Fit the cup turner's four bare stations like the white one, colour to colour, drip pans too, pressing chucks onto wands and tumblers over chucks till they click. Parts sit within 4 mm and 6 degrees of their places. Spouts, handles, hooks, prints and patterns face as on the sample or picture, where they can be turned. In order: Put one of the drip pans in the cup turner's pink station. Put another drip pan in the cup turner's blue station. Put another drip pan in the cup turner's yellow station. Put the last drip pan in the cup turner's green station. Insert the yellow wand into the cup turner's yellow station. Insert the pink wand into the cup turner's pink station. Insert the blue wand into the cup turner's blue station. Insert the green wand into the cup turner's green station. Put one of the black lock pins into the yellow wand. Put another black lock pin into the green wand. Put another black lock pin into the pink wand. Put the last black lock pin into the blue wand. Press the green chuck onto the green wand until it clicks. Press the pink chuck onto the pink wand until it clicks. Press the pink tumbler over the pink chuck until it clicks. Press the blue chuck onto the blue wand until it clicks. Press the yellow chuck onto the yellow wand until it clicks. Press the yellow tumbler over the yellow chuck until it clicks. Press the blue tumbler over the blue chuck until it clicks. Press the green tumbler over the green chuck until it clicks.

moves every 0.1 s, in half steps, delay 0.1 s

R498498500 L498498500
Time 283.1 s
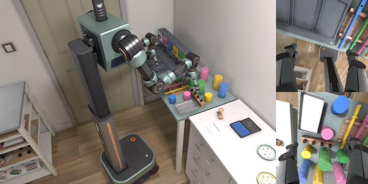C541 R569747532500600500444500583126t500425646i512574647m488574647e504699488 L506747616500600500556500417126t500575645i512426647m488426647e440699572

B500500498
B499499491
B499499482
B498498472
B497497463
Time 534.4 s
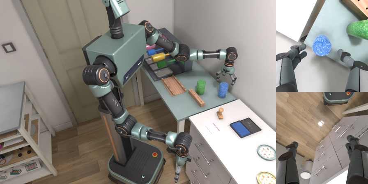C541 R531761386500600500548500587126t500425646i512574647m488574647e462713424 L633749539500600500424500565083t500551645i512450646m488451646e555689554

hold
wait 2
L494512499t500495500i500506500m500506500
L494528499
L494542501
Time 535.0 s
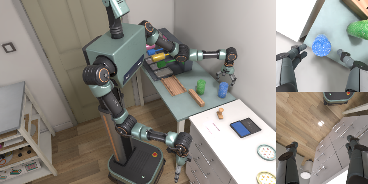C541 R531761386500600500548500587126t500425646i512574647m488574647e462713424 L633751539500600500424500565079t500549645i512453646m488453646e555690554

L496540499t500498500i500505500m500505500
L496534499500500498500t500498500i500505500m500505500
L498522500i500505500m500505500
Lt500497500i500505500m500505500
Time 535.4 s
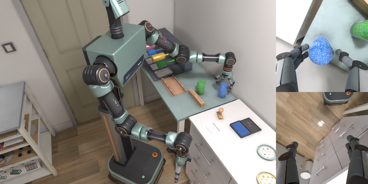C541 R531761386500600500548500587126t500425646i512574647m488574647e462713424 L633759539500600500424500565070t500546645i512459646m488459646e554690552

L496502499t500495500i500505500m500505500
Lt500495500i500505500m500505500
Lt500495500i500505500m500505500
Lt500495500i500505500m500505500
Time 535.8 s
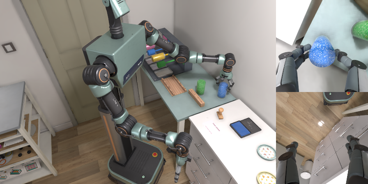C541 R531761386500600500548500587126t500425646i512574647m488574647e462713424 L633760539500600500424500565060t500541645i512464646m488464646e554690551

Lt500500501i500501500m500500501
Lt500488498i500508499m500509499
L498494502t500474494i500518496m500518496
L498484502t500465488i500526493m500526492
L498474502t500467489i500526493
L494468507499502496500t500466489i500528492m500528492
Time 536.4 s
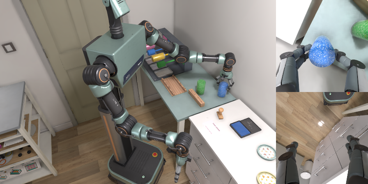C541 R531761386500600500548500587126t500425646i512574647m488574647e462713424 L633759539500600500424500565054t500537645i512466646m488466647e554690552

L492468517499504494500
L491474523499506494500
L491484523499506494500
L493492515499504496500
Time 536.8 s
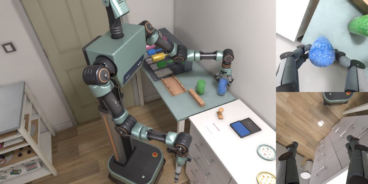C541 R531761386500600500548500587126t500425646i512574647m488574647e462713424 L632754543504600500426503568054t500537645i512466646m488466647e552692557

hold
hold
hold
hold
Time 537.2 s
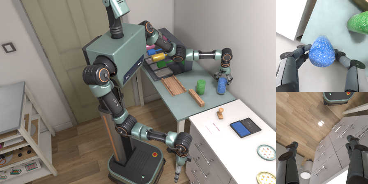C541 R531761386500600500548500587126t500425646i512574647m488574647e462713424 L632753544505600499427504568054t500537645i512466646m488466647e550693560

B499500501
L496496499 B495499510
B486497527
B477494545
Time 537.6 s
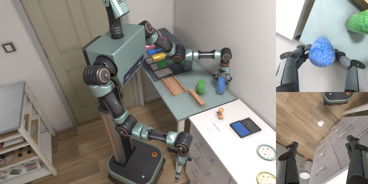C541 R532762387500600500547500588126t500425646i512574647m488574647e462713424 L630754548505600500426504567054t500537645i512466646m488466647e549693561

B470492557
L489492506498500498500 B467491563
B466491564
B471492556
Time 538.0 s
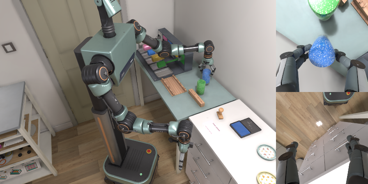C541 R537761406500600500531500595126t500425646i512574647m488574647e461713430 L606753581506600500416505554054t500537645i512466646m488466647e527694579

B480495540
B490497522
hold
hold
